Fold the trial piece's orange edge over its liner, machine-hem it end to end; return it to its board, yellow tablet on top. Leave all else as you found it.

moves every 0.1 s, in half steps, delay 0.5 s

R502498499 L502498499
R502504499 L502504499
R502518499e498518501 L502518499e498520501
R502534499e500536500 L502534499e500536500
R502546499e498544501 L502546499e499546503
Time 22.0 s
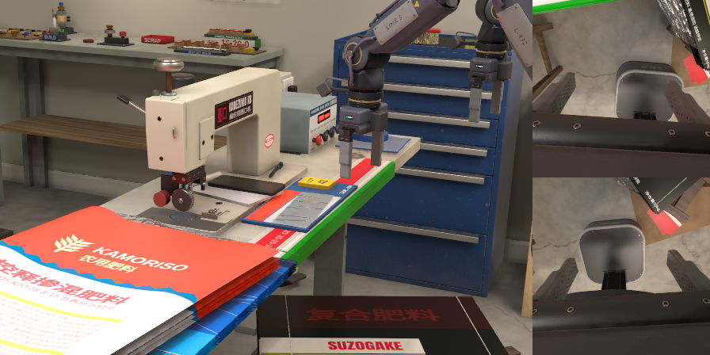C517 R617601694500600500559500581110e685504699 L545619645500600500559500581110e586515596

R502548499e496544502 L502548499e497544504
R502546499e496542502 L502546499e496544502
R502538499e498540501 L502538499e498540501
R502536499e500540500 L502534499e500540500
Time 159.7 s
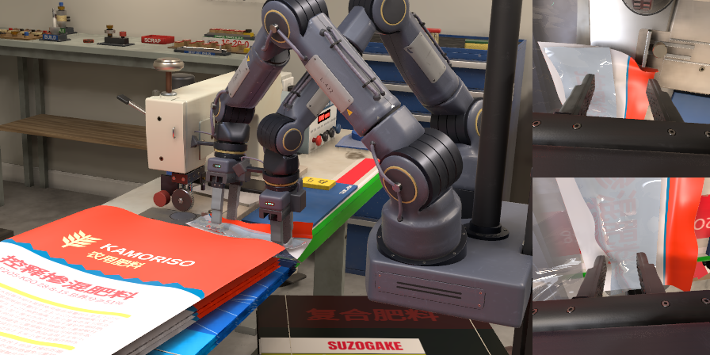C517 R507655630503600506540493591037e551539655 L477650655493598483539519590063e509541613

hold
hold
hold
R504504498500500500503
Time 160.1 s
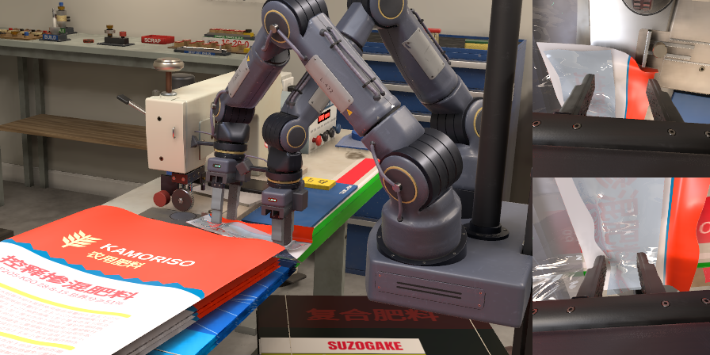C517 R507655630501600500539500592037e550538658 L477650655493598483539519590063e509541613

R502504499502500499500
R503504501504500498507
hold
R505504502500500500511
R505504502
R506504504
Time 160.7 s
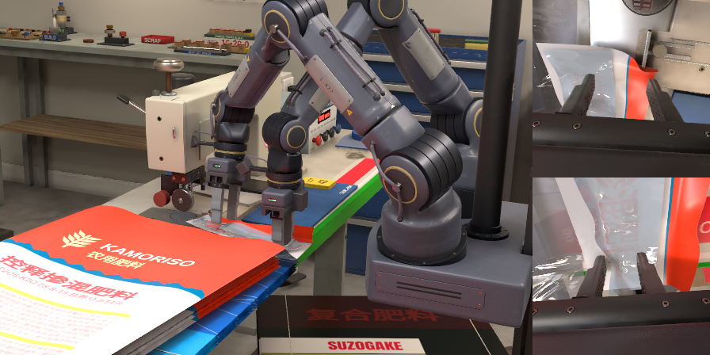C517 R507655630501600501539499592037e550538657 L477650655493598483539519590063e509541613

R506504504
R506504504
R506504504
hold
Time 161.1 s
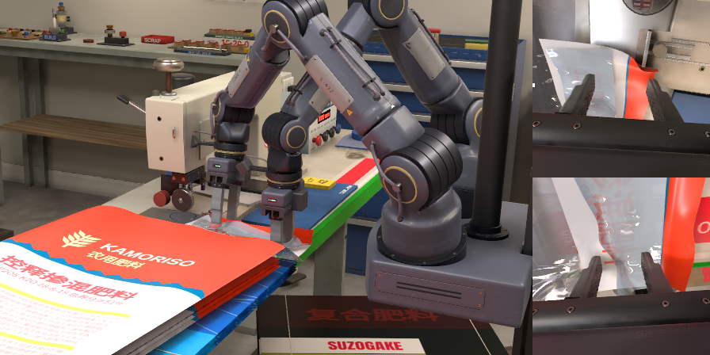C517 R507655631501600501540499592048e551538657 L477650655493598483539519590063e509541613

hold
hold
hold
hold
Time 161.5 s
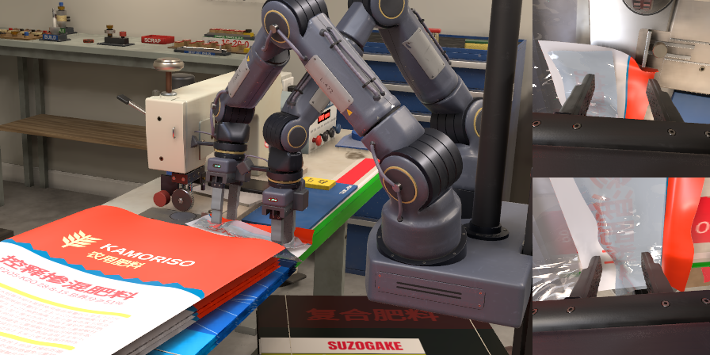C517 R507655631500600501539499592048e551538658 L477650655493598483539519590063e509541613

L502504499502500499500
L502506499507500497500
L502508499512500497500
L502510499513500496500
L502508499511500495497
L500508500507500497500
L501506502502500499493
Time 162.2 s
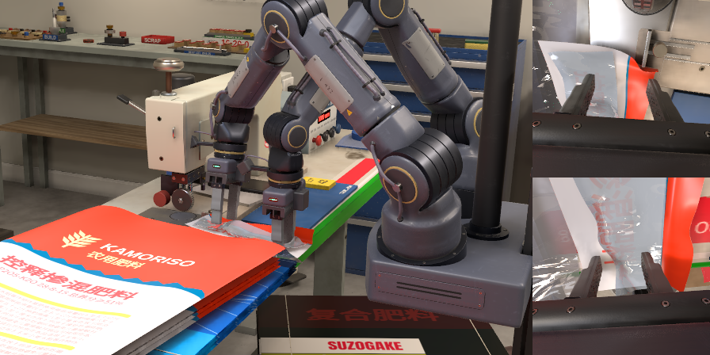C517 R507655631500600501539499592048e551538658 L477650655494599486539515591063e508541611

L504504503
L504504503498498501497
L504504503
L504504503498500501500
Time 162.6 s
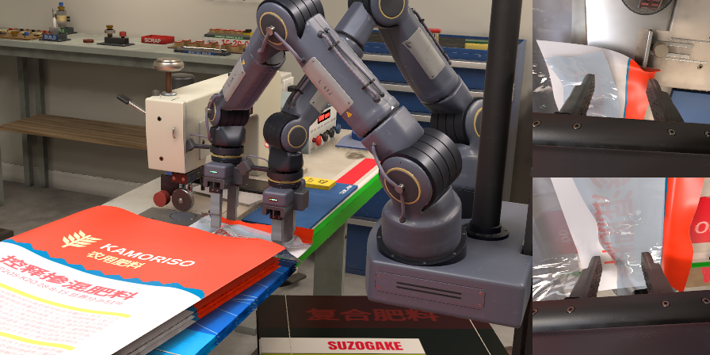C517 R507655631500600501539499592048e551538658 L477651655497600494540506592062e507541607

L504504505
hold
L504504503498500501500
hold
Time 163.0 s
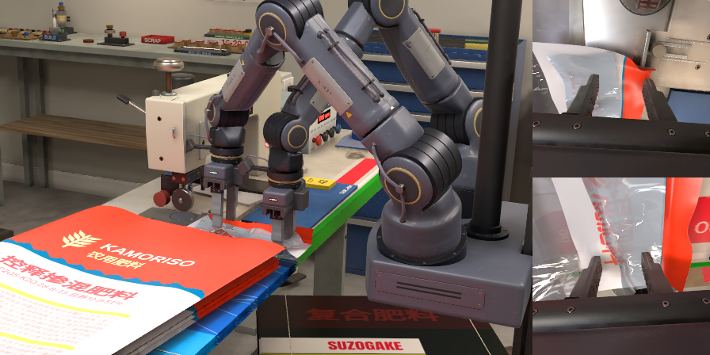C517 R507655631500600501539499592048e551538658 L477651656498600494539506592053e507541607

hold
hold
hold
R503504501502500499500
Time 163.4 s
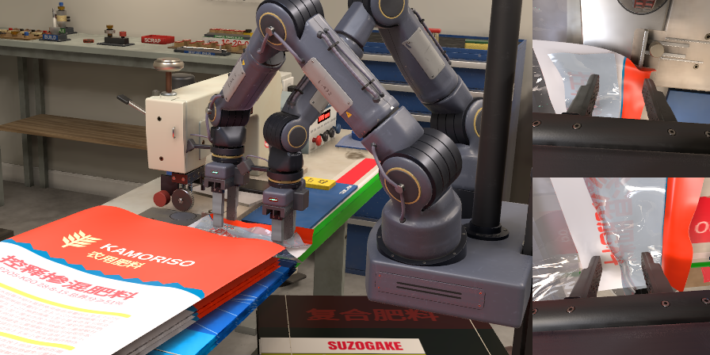C517 R507655631501600501539499592048e551538658 L477651656497600494539507592053e507541608

R503502501507500497500
R504500503513500494503
R503496501521500492500
R503496501524500491505
R503494501528500489500
R503494501529500486500
R504496500527500487500
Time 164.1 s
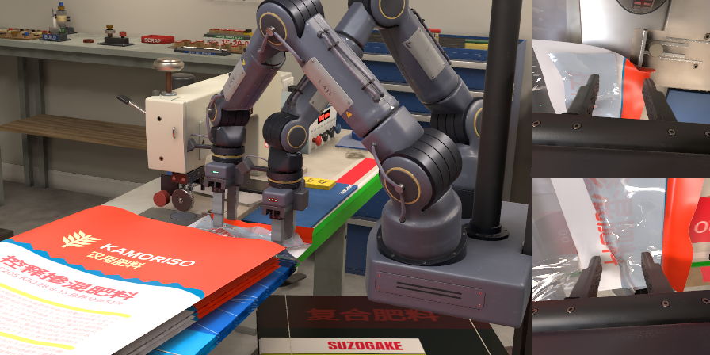C517 R507655631502600504539496592048e551539656 L478651656497600494540507592053e507541608

R504496500522500491500
R504498500515500495500
hold
hold
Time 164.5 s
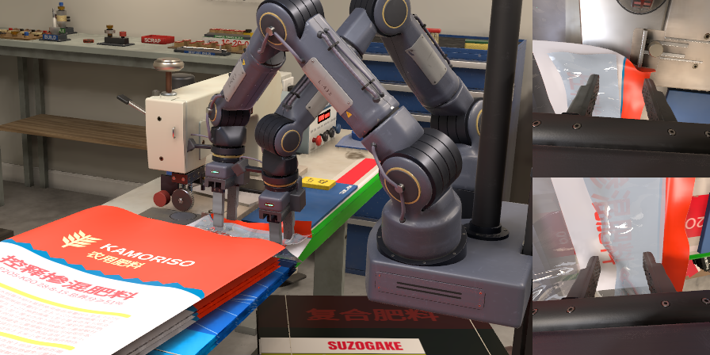C517 R507653631509597522539477589052e550543647 L478651656497600494540507592053e507541608

hold
L500504500498500501497
hold
hold
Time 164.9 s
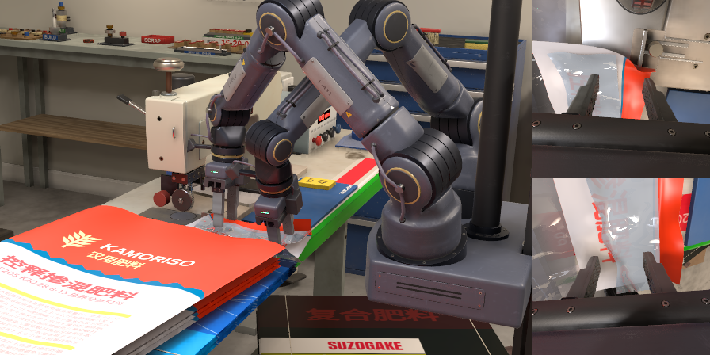C517 R507652631514593534537463585052e550547642 L478651656497600494540507592053e507541608

L504504503
L504504503500498500500
hold
L501504502502500499500
L501506502507500497500
L503506501513500494500
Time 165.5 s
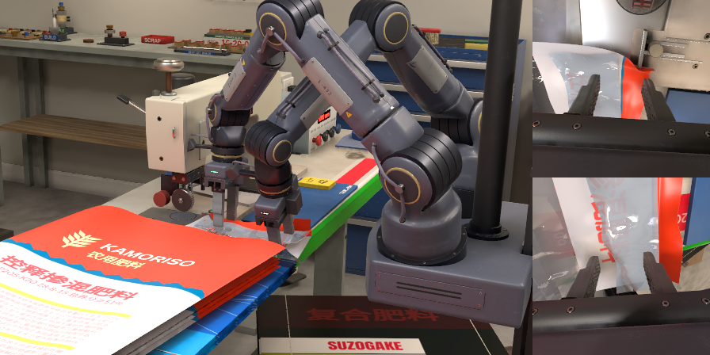C517 R507652631514593534537463585052e550547642 L478651656497600494540507592049e507541608

L503500501519500493500
L503496501524500491504
L502496499527500487500
L503494501529500486507
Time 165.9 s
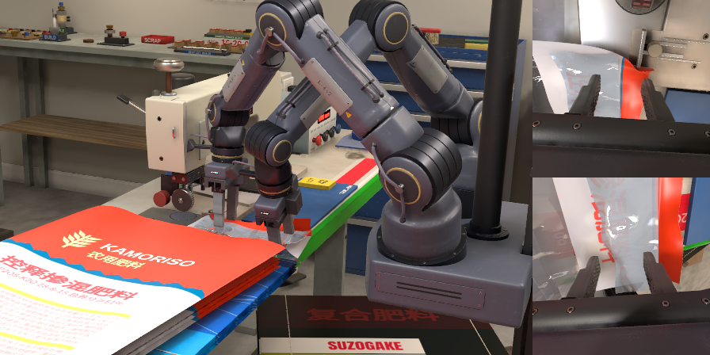C517 R507652631514593534537463585053e550547642 L478652657499600497539503592049e506542606

L503494501531500487500
L502494499531500487500
L503494501531500485500e474530433
L503496501527500487500
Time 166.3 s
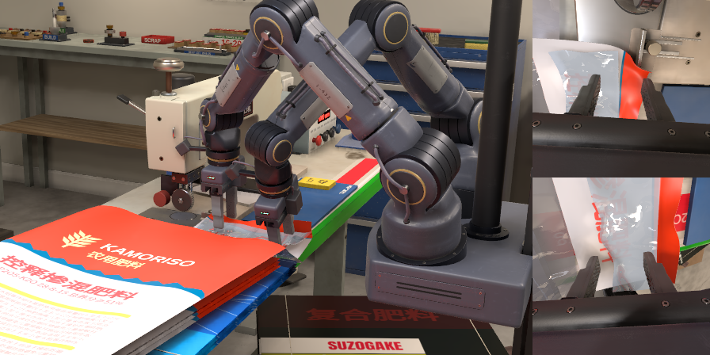C517 R507652631514593534537463585052e550547642 L478650656507598516539483590051e503542597

L503498501
L504502503505500497500
hold
hold
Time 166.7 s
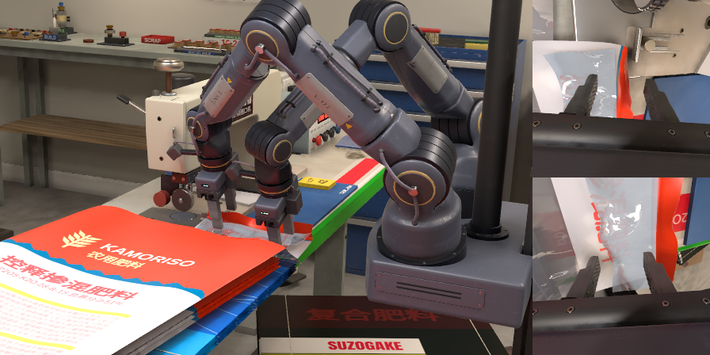C517 R507652631514593534537463585052e550547642 L478648656515593534537463585056e499545583

hold
hold
hold
hold
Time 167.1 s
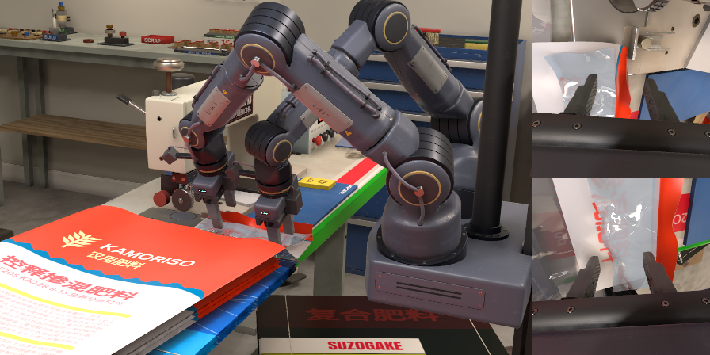C517 R507652631514593534537463585052e550547642 L478647656517590540535456583056e498547579

R504480503
R504460505
R503456512493500503500 L503504501
R504468522485500505523
R506482535479500508500
R509492542478500510500
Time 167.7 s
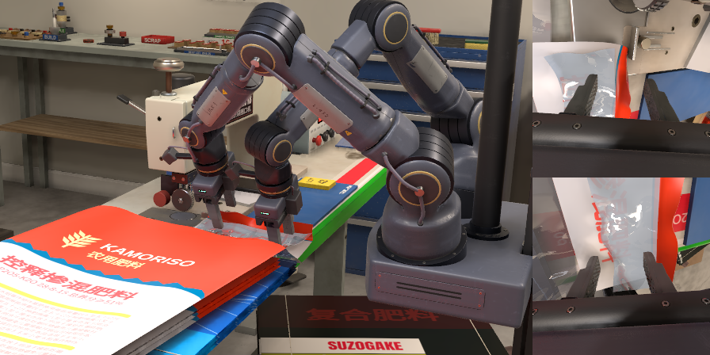C517 R507651631515593534537463585053e551546642 L478647656517590540535456583056e498547579

R514504542480500510500
R512516534486500507515
R509524518491500504500
R507528505
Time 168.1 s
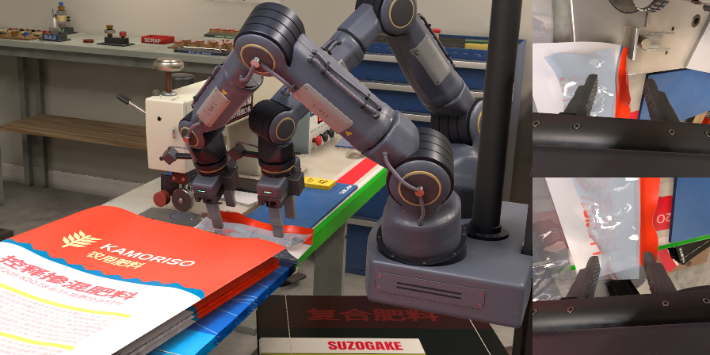C517 R508644636511596525538473588053e554538651 L478647656517590540535456583056e498547579

R506524499498500501500
R508520498
R510516497
R510514497
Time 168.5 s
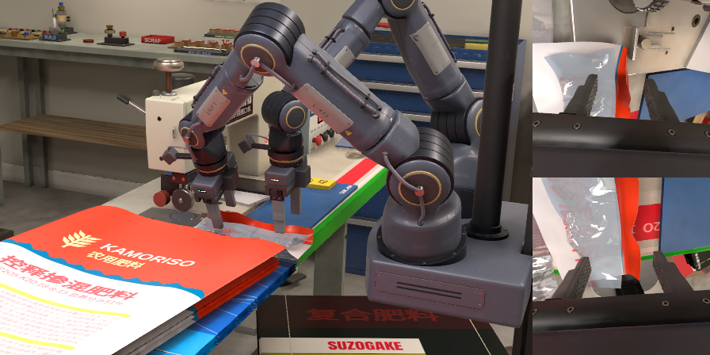C517 R510647643506599513539486591075e556533660 L478647656517590540535456583056e498547579

R508512498
R506512499502500499500
hold
hold
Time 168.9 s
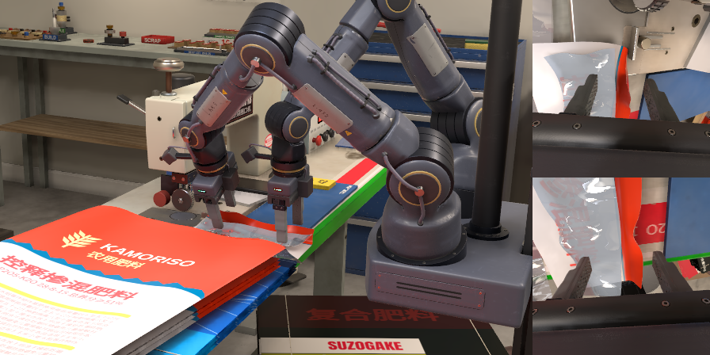C517 R511652642505599513539486591075e554535659 L478647656517590540535456583056e498547579

hold
hold
R503484501498500501500
R504466503495500503487
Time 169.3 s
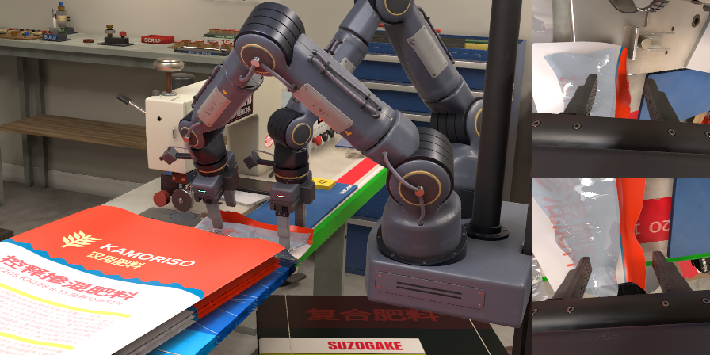C517 R512654642505599513539486591074e554536658 L478647656517590540535456583056e498547579

R503462507
R503472512
R502494508502500499500
R504518505504500498500
R504524503504500498496
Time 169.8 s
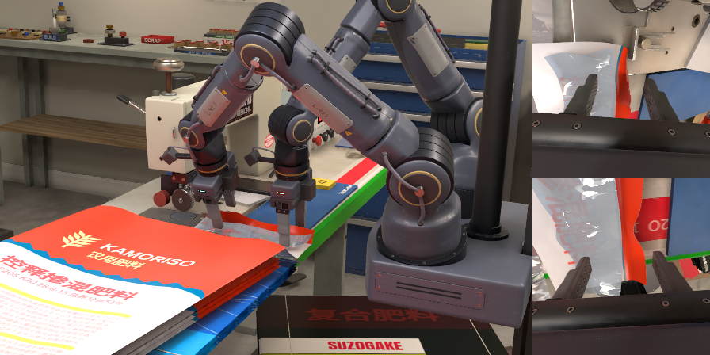C517 R512650642504599511540489591075e556533660 L478647656518590540535456583056e498547579

R503520501
R503516501
R505516502
R504514503
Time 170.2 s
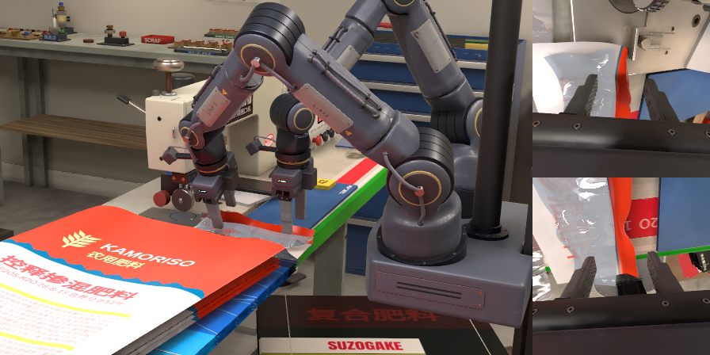C517 R513649644505599512539487591061e556533661 L478647656517590540535456583056e498547579

R503510501
R503504501
hold
hold
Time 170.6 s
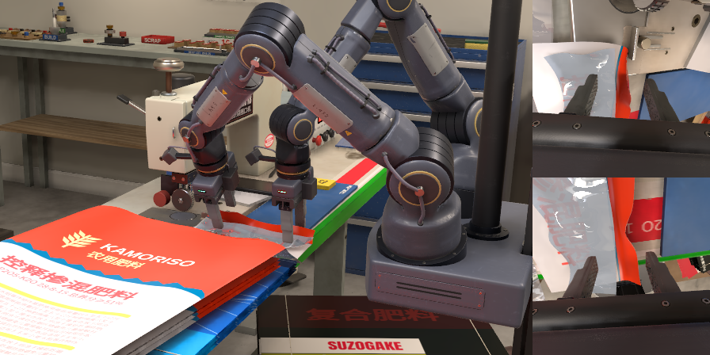C517 R513653644505599512539486591058e554535659 L478647656517590540535456583056e498547579

hold
R503504501502500499496 L503504501502500499496
hold
hold
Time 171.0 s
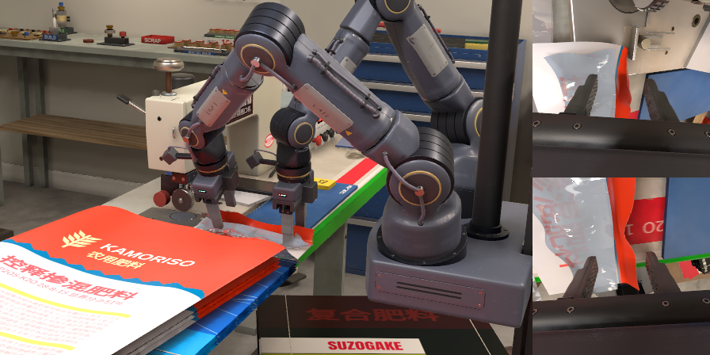C517 R513654644505599512539487591058e554535659 L478647656517590540535456583056e498547579

hold
R503502501502500499496 L503504501496500502497
L503506501489500505500
R502502499505500497496 L503508501486500507497
R501500497509500496500 L502508499486500507500
R500500496513500494497 L501508497485500505495
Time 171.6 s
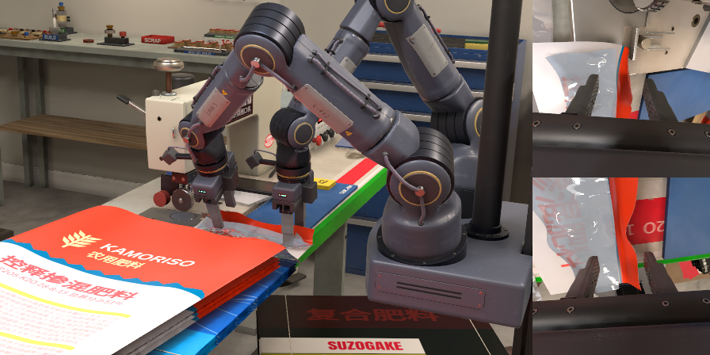C517 R513654644505599512539487591054e554535659 L478648656518590541535456582052e498548578

R500498496517500494500 L501508497488500503500
R500498496519500493496 L500504496495500503496
R499498494518500491500 L499504494
R500498496518500491496 L500502496502500499495
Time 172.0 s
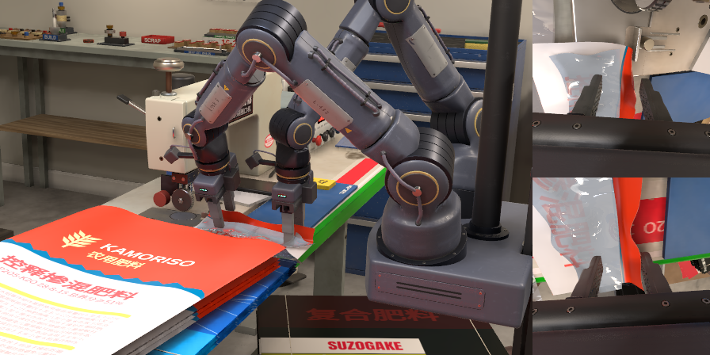C517 R513654643506599514539485591045e554536657 L478649656514593534537464586045e500545584

R500500496519500493500 L500502496507500497500
R502498495517500494496 L499500494513500494495
R501500493516500492500 L498500492517500494500
R500500496514500493500 L499498494521500492500
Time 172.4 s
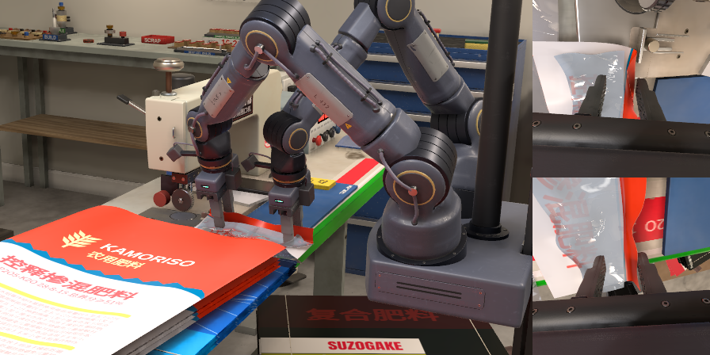C517 R512653642511596526538472588038e553539650 L477650656512596527538470588036e501544587

R500500496515500495500 L499500494520500490500
R500502496512500497500 L498500496516500492500
R502504499505500497500 L499502498
R503504501
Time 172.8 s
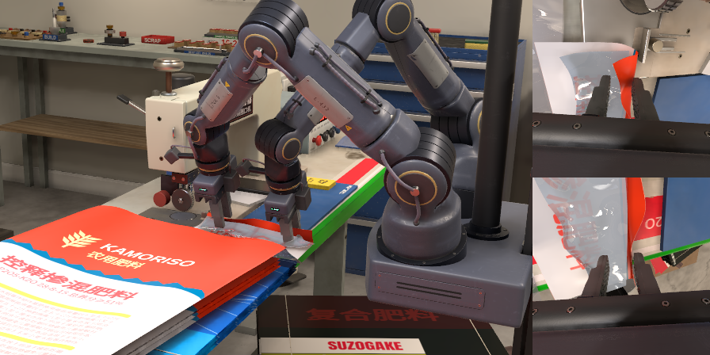C517 R512653641516591538536459584029e551544643 L477650654514593533537464586025e499546581

hold
hold
R503504501500500500496 L502504499500500500497
hold
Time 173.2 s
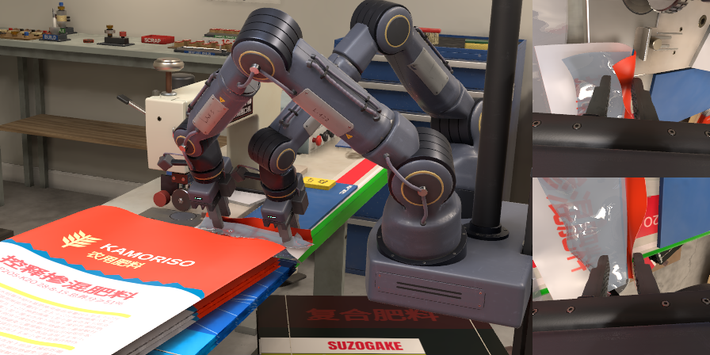C517 R511652640519586546535450579029e550548639 L476649653519587545534451580025e497550574

R503504501502500499492 L502504499502500499495
R501504497505500497500 L502502499504500498500
R500506496507500497489 L502502499505500497497
R501502497505500497500 L501504497
R501502497
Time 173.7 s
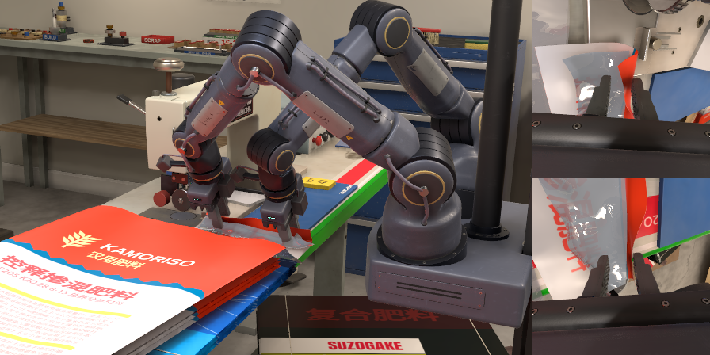C517 R511652640520586547535449579029e550548639 L476649653519587545534451580024e497550574

R501504497496500502500 L502504499498500501500
R501506497493500503500 L501504497
hold
hold
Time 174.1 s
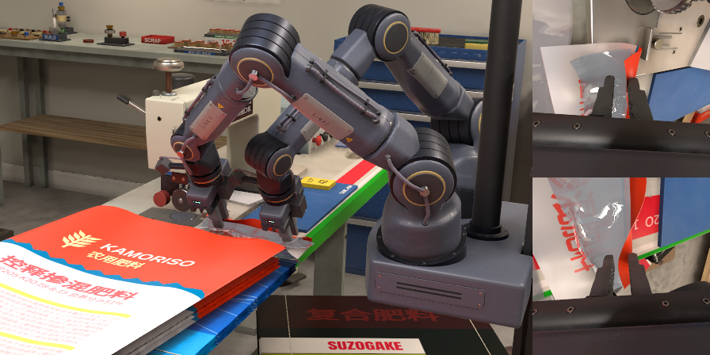C517 R511653639522584550533446577016e549551637 L476649653521585548534448578016e496551572

hold
R503500501500500500500 L503498501
hold
hold
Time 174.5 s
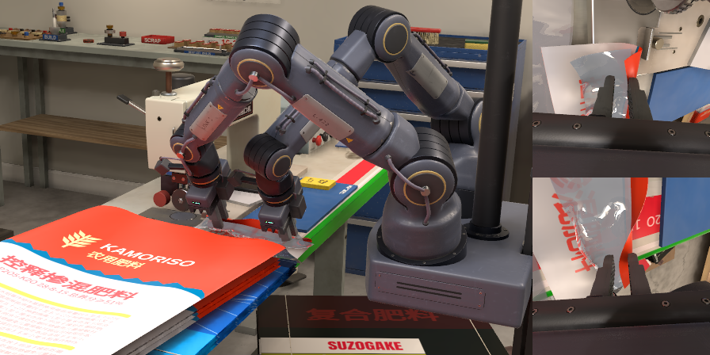C517 R511653639521585548534447578016e549550638 L476649652520586548534448579016e496551572

hold
R503498501500500500500
hold
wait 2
R503500501500500500503 L503500501500500500503
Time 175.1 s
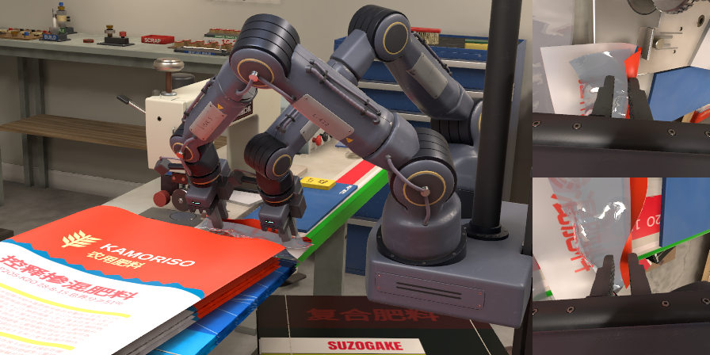C517 R511653639521585549534447578017e550550638 L476649652520586547534448579016e497551572

R502504499498500501503 L503502501
R502506499496498502500 L501504502498500501505
R503504501493498503500 L502504504493500503500
R504506503489500505500 L504506503487500506497
R504504503481500507500 L504506503479500508500
R504504503478500509497 L504504505478500509493
R503502505486500507500 L503502505491500504500
R504500503496500502500 L502498504506500499500
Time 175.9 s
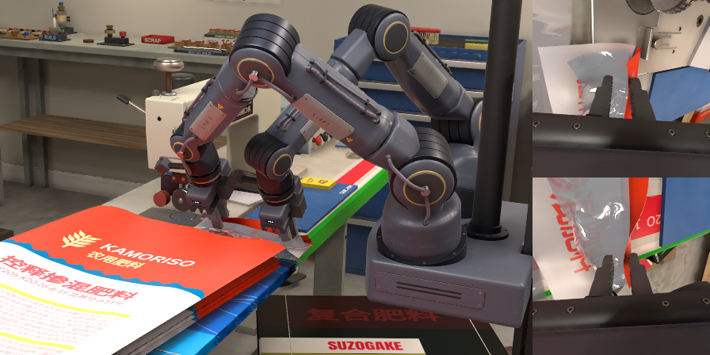C517 R511653639520586548534448579019e550549639 L476649652520586547534449579021e497550573

R503500501505500497500 L504498503513500494500
R504498503509500496500 L504498503513500494500
hold
R502500504 L504500503
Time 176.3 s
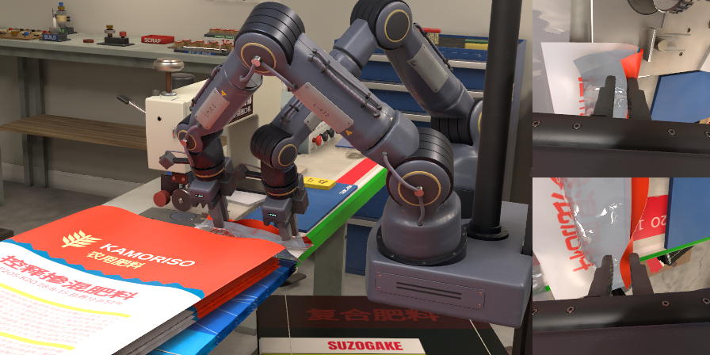C517 R511653639515592536536461585016e551544644 L476650653515592535537462585014e499546580

hold
hold
hold
hold
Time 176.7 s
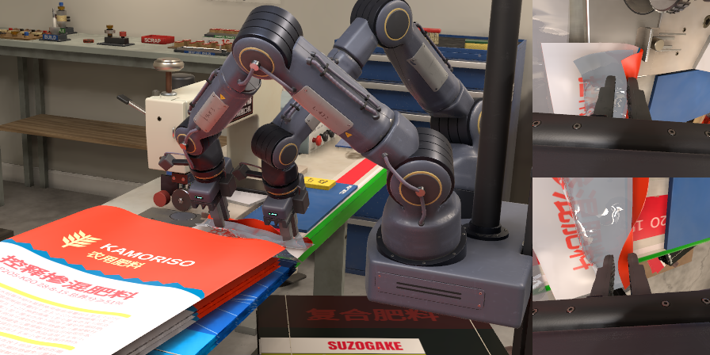C517 R511653639517590540535457583016e551545643 L476650653518589542535454582014e497549576

hold
hold
hold
hold
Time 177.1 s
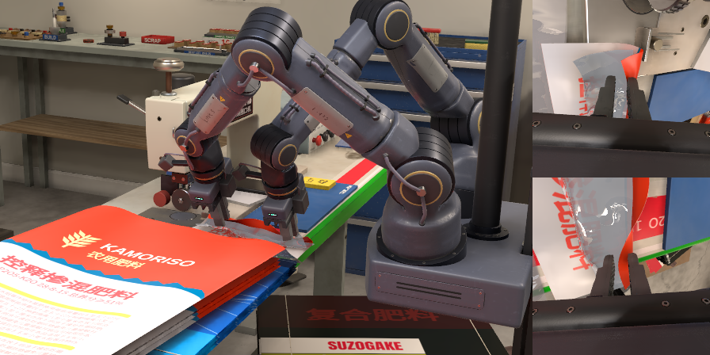C517 R511653640517590540535457583016e551545643 L476650654518589542535454582014e497549576

R503500501502500499507 L501500502504500498507
L501502502510500497500
R503500501504500500514 L503502501512500497513
R504498503504500500500 L504500503505500497500
R504502505502500499506 L504506503496500500507
R506502508497500499500 L505506506488500503500
R507502510494500501500 L505510506485500505507
R507498510491500504500 L506508508479500508500
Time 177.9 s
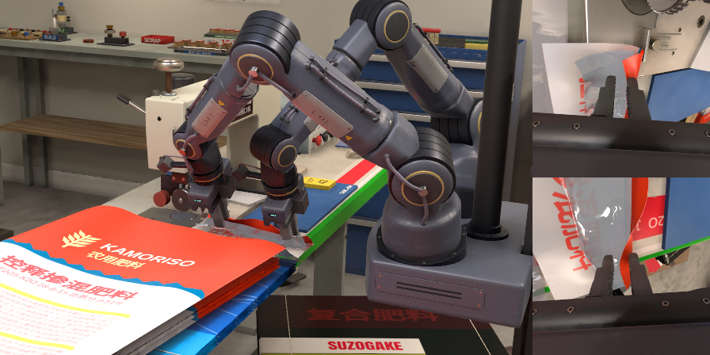C517 R511653640517589541535455582029e551546642 L476649654520586547534449579026e496551573

R506488508487500506504 L505510506476500509505
R503468505483500506500 L506510508478500510500
R498458496479500508522 L506510508480500510500
R491462482478500510500 L508510507481500507500
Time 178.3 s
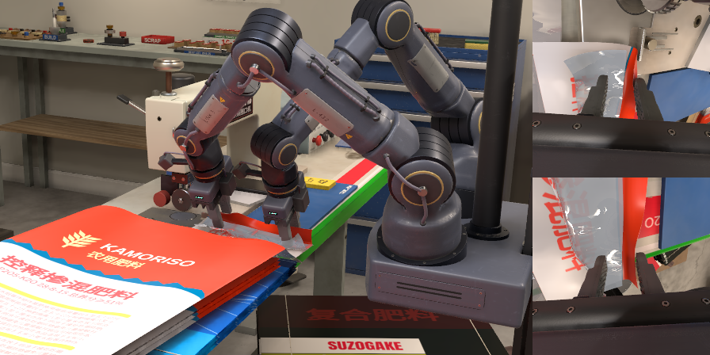C517 R512652641517590540536456583035e551544643 L477648655518589542535454582037e498548577

R487474469480500510500 L507508505485500505500
R484490463487500504500
R484504463496500502500
R490518474507500497500
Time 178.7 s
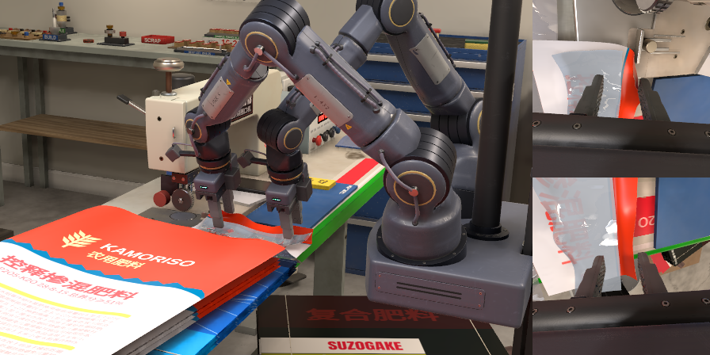C517 R512647641513595529537469587053e555537651 L477649657511596527538471588042e501544588

R494524483514500493500
R498520492517500494500 L503504501500500500500
R501516497515500495500
R503514501515500495500
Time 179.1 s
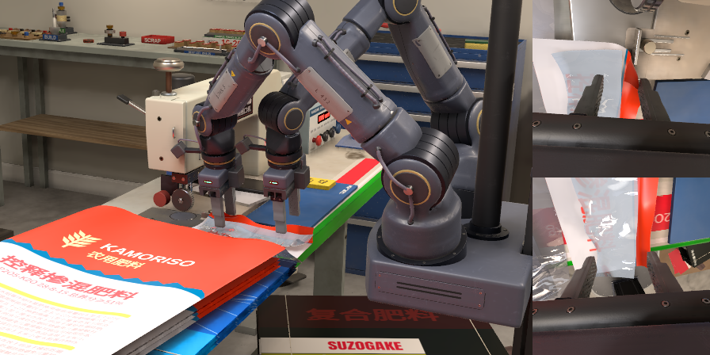C517 R509644634508598519539479590061e555536653 L478650657509598520539478590042e502543593

R503512501514500493500
R502512499513500494500
R501508502510500497500
R501504502506500499500
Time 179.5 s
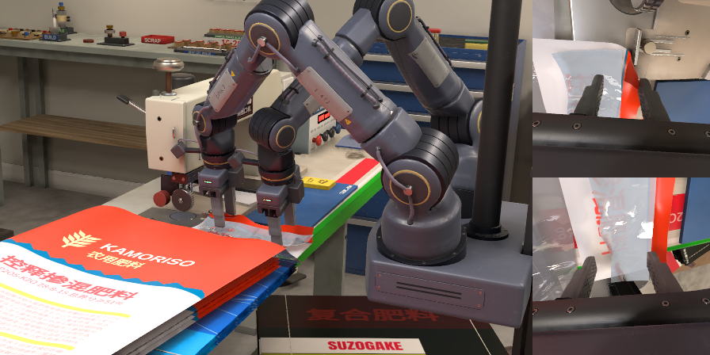C517 R507649631513594530537467587061e552543644 L478650657509598520539478590042e502543593

hold
hold
hold
L503498501500500500500
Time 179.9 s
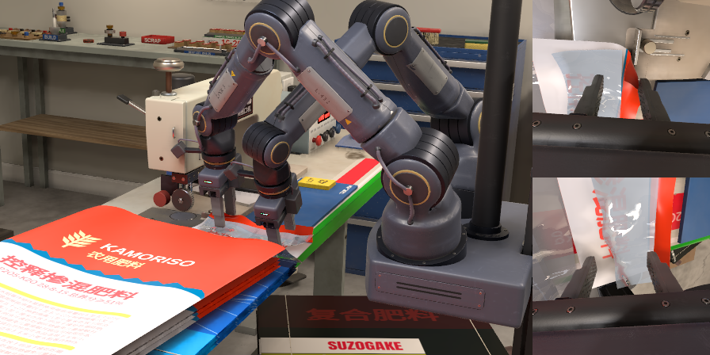C517 R507651631517590539536457583061e550548639 L478650657509598520539478590042e502542593

hold
L501500502
hold
L503500501500500500506
L503502501
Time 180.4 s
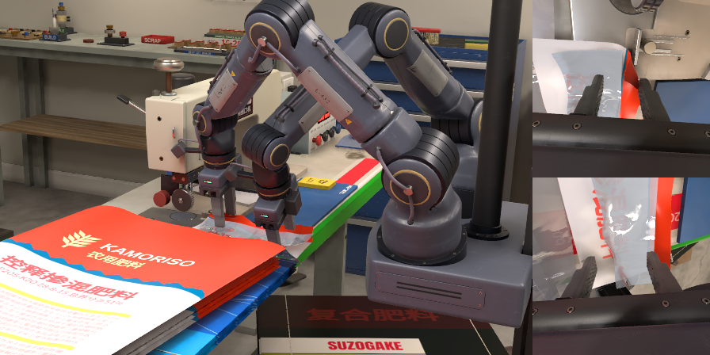C517 R507651631517590540536457583061e550549639 L478650657509598520539478590042e502542593

hold
hold
L502504499502500499505
L504502500
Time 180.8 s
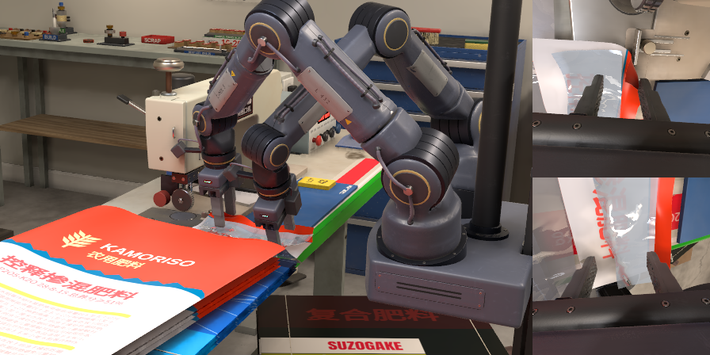C517 R507651631517590540536457583061e550549639 L478650657509598520538478590042e502543593

L505504502
L505504506
L505504506498500501500
L503504507
